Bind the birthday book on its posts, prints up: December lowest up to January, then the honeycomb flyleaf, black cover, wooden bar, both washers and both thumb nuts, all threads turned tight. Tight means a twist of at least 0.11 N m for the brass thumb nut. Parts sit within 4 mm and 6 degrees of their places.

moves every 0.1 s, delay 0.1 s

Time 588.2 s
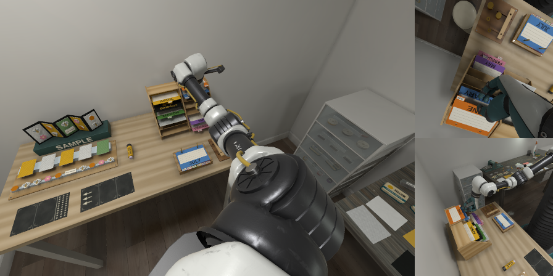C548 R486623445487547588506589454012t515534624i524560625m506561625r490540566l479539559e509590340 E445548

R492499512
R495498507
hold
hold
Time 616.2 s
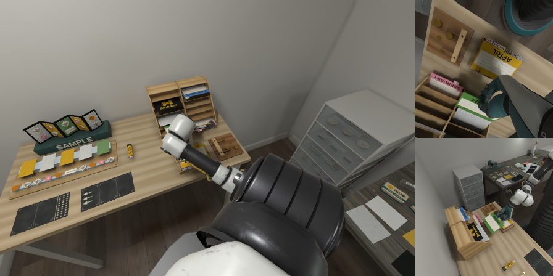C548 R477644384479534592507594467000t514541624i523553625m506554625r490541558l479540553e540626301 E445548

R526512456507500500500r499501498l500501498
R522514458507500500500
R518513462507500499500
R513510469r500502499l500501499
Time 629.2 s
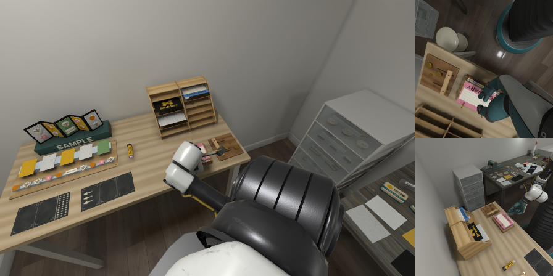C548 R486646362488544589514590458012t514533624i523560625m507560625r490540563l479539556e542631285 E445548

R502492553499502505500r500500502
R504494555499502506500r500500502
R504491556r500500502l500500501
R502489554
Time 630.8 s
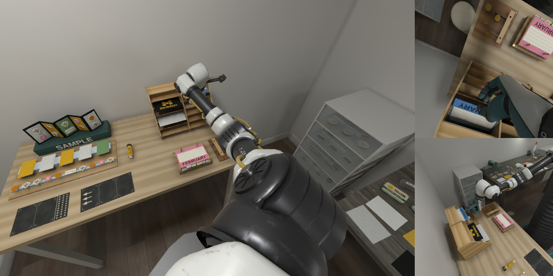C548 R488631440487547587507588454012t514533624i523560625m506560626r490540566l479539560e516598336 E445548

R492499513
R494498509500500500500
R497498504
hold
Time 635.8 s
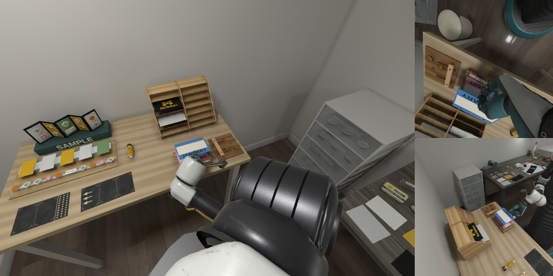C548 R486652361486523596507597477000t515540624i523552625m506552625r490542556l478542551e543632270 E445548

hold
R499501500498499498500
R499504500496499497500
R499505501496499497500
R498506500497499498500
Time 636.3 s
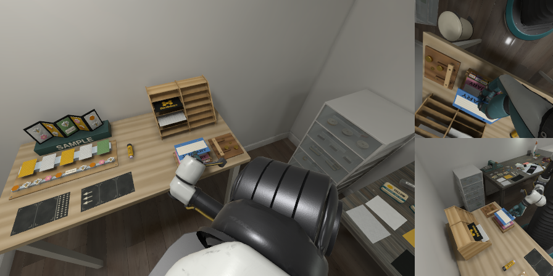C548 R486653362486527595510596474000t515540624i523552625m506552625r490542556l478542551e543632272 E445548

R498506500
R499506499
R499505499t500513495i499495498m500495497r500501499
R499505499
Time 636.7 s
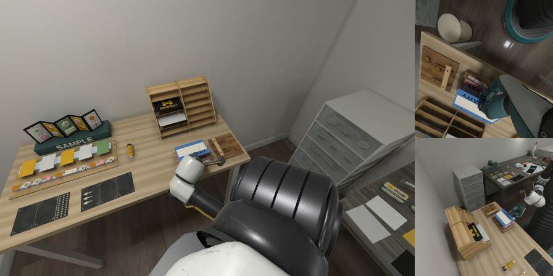C548 R486656361485529595511596473000t515540624i523552625m506552625r490542556l478542551e543632272 E445548

R499503500496500498500
R499501501491499496500
R498499502486499494500
R497498502484500493500
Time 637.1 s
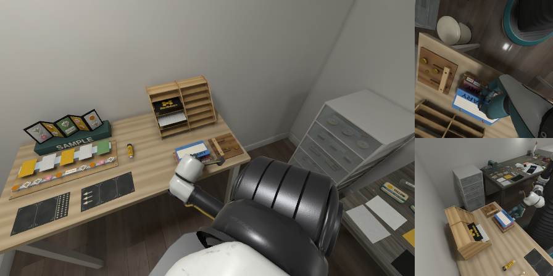C548 R485658362486539591515592463000t515540624i524553625m506552625r490543556l478542551e541632277 E445548

R498498502488500494500
hold
R499499499
hold
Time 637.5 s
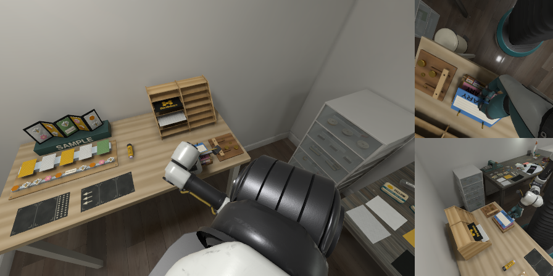C548 R485658362488549586520586453000t515540624i524553625m506552625r490543556l478542551e539632282 E445548

hold
R500498498t500507498i499497499m500497499
R500498497t500501500i500500501m500499500
R502498494t500498500i500502500m500502500
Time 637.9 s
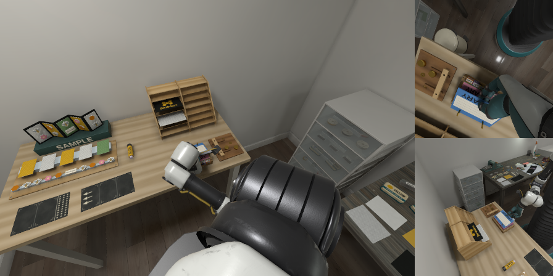C548 R485658362488549586520586454000t515539624i524553626m506552625r490543556l478542551e539632282 E445548

R504497489t500496500i500504500m500504500
R506492484t500494500i500508499m500508499r500499502l500499501
R506486483m500507500r501497503l501498505
R501474493t500498500i500504500m500504500r500498506l500499503
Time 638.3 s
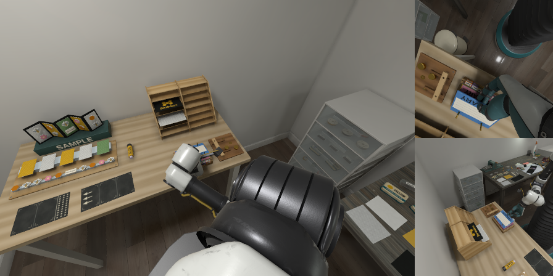C548 R487656358488549586520586454009t515534624i524559625m506558625r490542557l478541551e541632278 E445548

R495467508r500499504l501499506
R487475525502500503500l501499504
R481491537502499506500r500500502
R476502545503499509500r500500502l500500502
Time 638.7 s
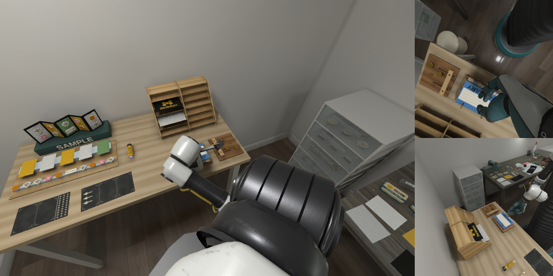C548 R485647363487548587518587455012t515533624i524561626m506561625r490540562l479540558e539630290 E445548

R473504547503498509500r500500502l500500502
R470505547501499507500r500500502
R469504546499499503500r500500502
R467504546r500500502
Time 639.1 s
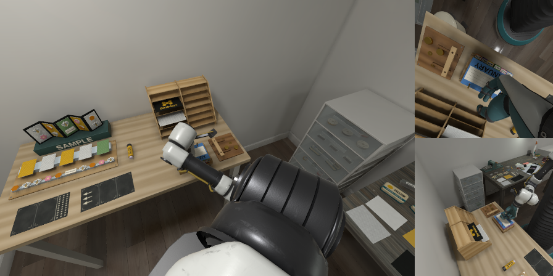C548 R473649383481545587509590456012t515533624i524561626m506561625r490540565l478539560e531627302 E445548

R467505546498499500500
R470506543
R475505540499500499500
R480505535
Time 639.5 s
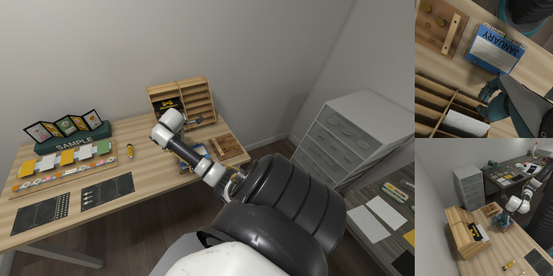C548 R463651399481546586510589455012t515533624i524561626m506561625r490540566l479539560e513623311 E445548

R484504530
R489503524
R491500519
R493498514
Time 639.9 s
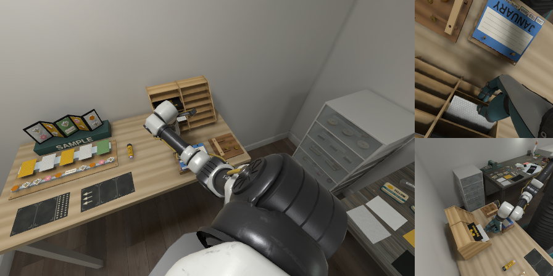C548 R457653411481547586510588454012t515533624i524561626m506561625r490540566l479539560e503617317 E445548

R495498510
R497499505
R499498501
hold
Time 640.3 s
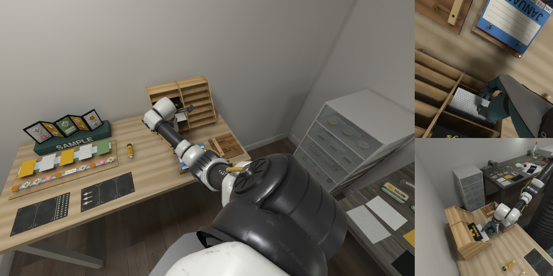C548 R455653415481547586510588455012t515533624i524561626m506561625r490540566l479539560e500614319 E445548

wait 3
R501498499
hold
hold
R501497498
hold
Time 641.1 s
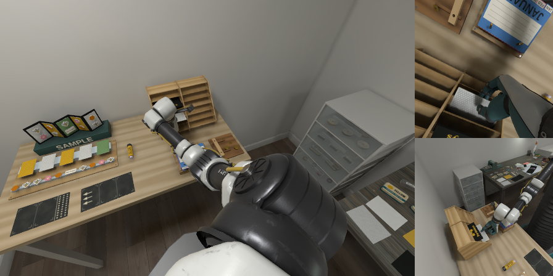C548 R455653415481547586510589455012t515533624i524561626m506561625r490540566l479539560e500614319 E445548

hold
Rt500504500i500494500m500495500
R500498499499499500500
R500497499t500504500i500494500m500495500
R501496499t500504500i500493499m500495500
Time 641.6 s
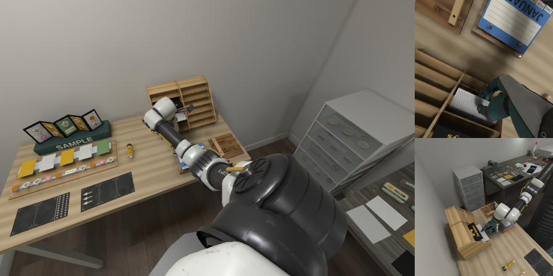C548 R455653415480547586511588454005t515537624i524556626m506556625r490540566l479539560e501614319 E445548

R501495497t500504500m500495500
R502495495501500501500t500501500i500497500m500498500
R505493487503500501500t501505498i499498499m500499498l500500499
R509492477505500501500t501511496i498496498m499497497r500500497l500500497
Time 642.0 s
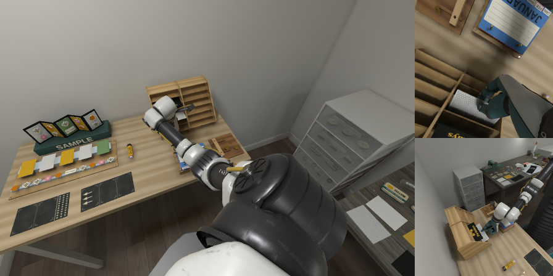C548 R456652414480547586510588454001t515537625i524553626m507553626r490540566l479539560e503616318 E445548

R514492465505500501500t502515495i498494497m499495497l501500497
R519494455505500501500t502513495r500500497
R523496449504500501500i498493497m500494497r500500497l501501498
R526496449504500501500l501500498
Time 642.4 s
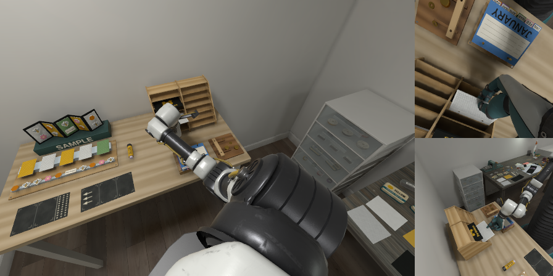C548 R462650400479541589509591460000t515540624i524552625m506553625r490540563l479539557e518625307 E445548

R531492451505500501500r500500497l500500498
R536489454506500501500i499494498m499494498r500500497l500500498
R535492455507500501500
R531499455507500500500r500501497l500501498
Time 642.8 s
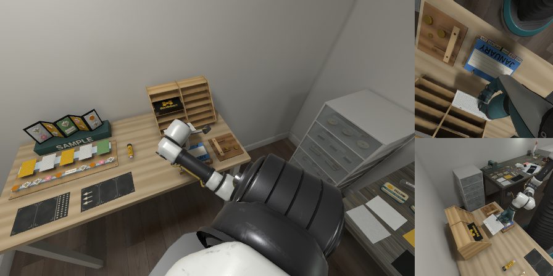C548 R474647382479534592508594467000t515540624i523552625m506553625r490540559l479540554e538629296 E445548

R525508456508500500500
R520512459508500499500
R515512466m500495498r499501499l500501498
R510507475
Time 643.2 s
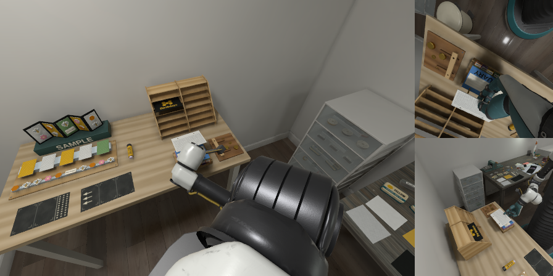C548 R484650366478525594508597476000t515539624i524552625m506552625r490541557l478541552e547630276 E445548

R504503487
Rt501513495r500502499
hold
hold
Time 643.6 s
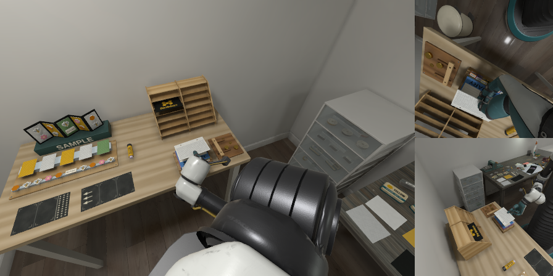C548 R486651361479524595508597477000t515540624i524551625m506552625r490543556l478542551e549630272 E445548

R499499500
R499501499
R499503500499500501500
R498505500
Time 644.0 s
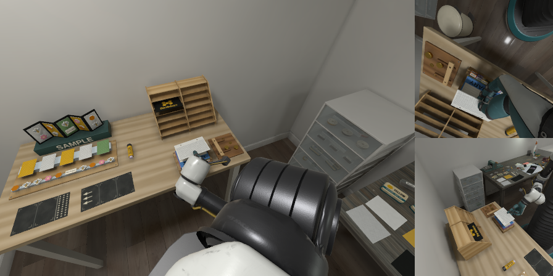C548 R486652361479525595508597477000t515540624i524551625m506552625r490543556l478542551e549630272 E445548

R498506500499500501500
R498507500
R498507500499500500500
R499506499
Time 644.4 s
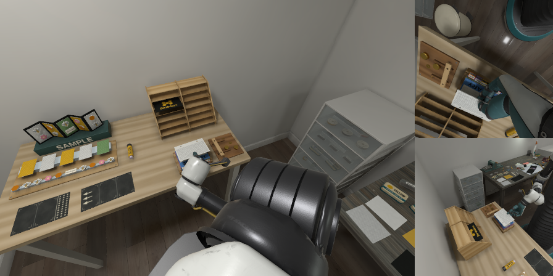C548 R486655361478525594507597475000t515540624i524551625m506552625r490543556l478542551e549630272 E445548

R499505499
R499504500498500499500
R498501500494500498500
R498498501488500496500
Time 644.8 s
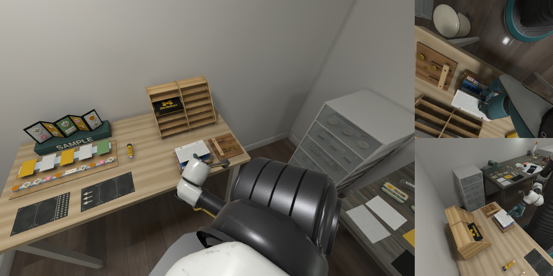C548 R486657361479528594507596473000t515540624i524551625m506552625r490543556l478542551e548630273 E445548

R497497502484500494500
R497496503485500494500
hold
R499498500497500499500
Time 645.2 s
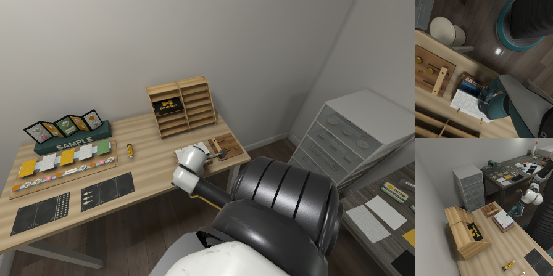C548 R485657362481546587514589456000t515540624i524552625m506552625r490543556l478542551e546630284 E445548

hold
hold
hold
hold
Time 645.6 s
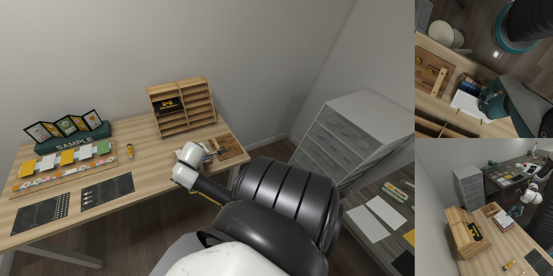C548 R485657362481547586514588455000t515540624i524552625m506552625r490543556l478542551e546630284 E445548

R498500500
R498500500
R498500500
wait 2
R499499499t501506498i499497499m500498499
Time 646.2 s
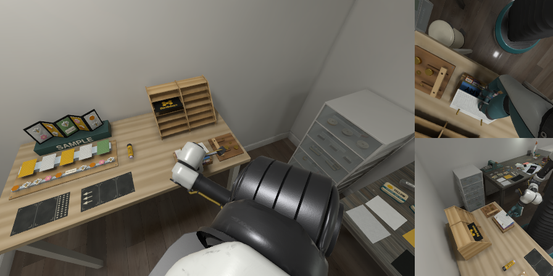C548 R485658362481547586514588455000t515539624i524552625m506552625r490543556l478542551e546630284 E445548

R499498498t500499500i500499500m500499500
R501498493t500498500i500502500m500502500
R504496488t500496500i500504500m500504500
R506488484t500495500i501509500m500508500r500499502l500499501
R504478487i500508500r500496503l501498505
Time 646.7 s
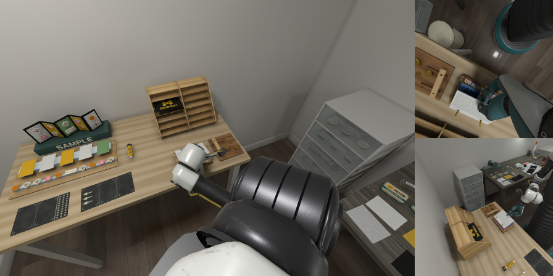C548 R487657359481547586514588455004t515536624i524555625m506555625r490543556l478542551e548630281 E445548

R498471502t500498500i500505500r500499505l500499504
R489471520500501500500r500499503l501498504
R479481538501501502500r500501505l501499504
R473492548502501503500l501499504
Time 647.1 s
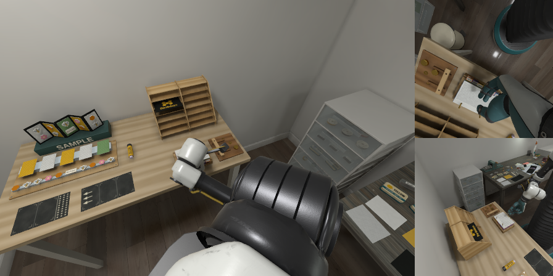C548 R485647362481547586513588455013t515533624i524561625m506561625r490541561l478539556e545628292 E445548

R470498552502501503500r500501503
R468496552r500500502
R467492551500500501500l500500501
R467487551499500500500
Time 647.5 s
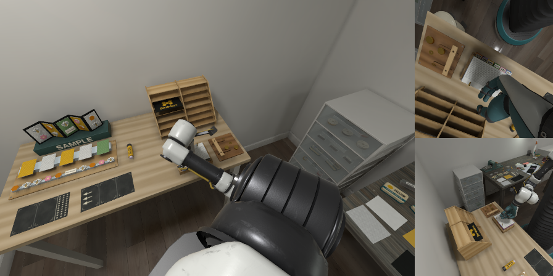C548 R474645382481544588510590457013t515533624i524561625m506561625r490541565l479539559e530626304 E445548

R468483550498499500500r500499501
R469481549
R472483547499500500500
R475487544499500500500
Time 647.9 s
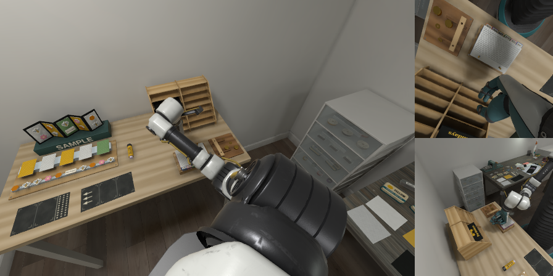C548 R462640402480546586510589455013t515533624i524561625m506561625r490540566l479539560e511619317 E445548

R479493540
R483499534
R487502526
R490501521
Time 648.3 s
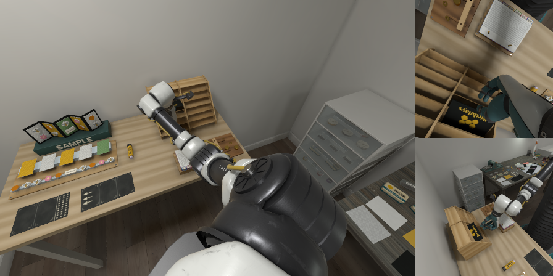C548 R454638418481548586510588453013t515533624i524561625m506561625r490540566l479539560e497608324 E445548

R492499516
R494498513
R497498506
hold
